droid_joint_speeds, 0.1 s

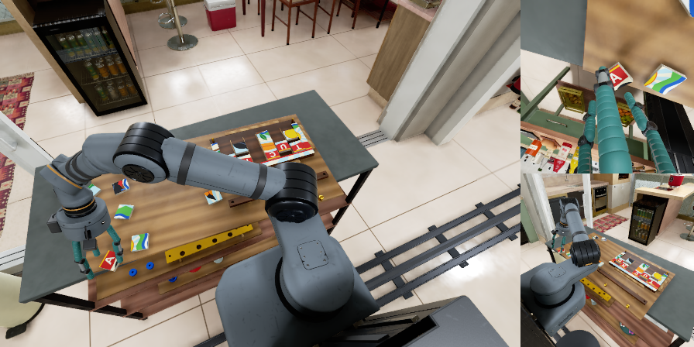R joints 8 -70 62 60 9 66 -25, 353 480 57, -31 24 -92, 74 -55 -39, 71. Torso joints 824. Base. Camera 6 140 767, 52 -22 -82, -39 -92 0

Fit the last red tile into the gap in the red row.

[0.30, -0.35, 0.59, -0.39, 0.14, -0.24, 0.01, 0.44, 0.145, 0.000, 0.000, 0.00]
